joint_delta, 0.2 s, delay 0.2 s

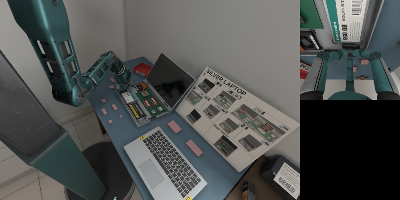R joints -13 -12 107 -29 -73 -101, 369 40 829, 15 22 -97, -53 84 11, 18, tips 0 -16 150, 14 8 150, -17 10 152. Torso joints 777. Base. Camera -140 -401 1419, 63 29 -72, 49 -87 8

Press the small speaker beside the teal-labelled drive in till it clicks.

R502498506511488492505t500495502i504502502m499501500 T499 B500500500
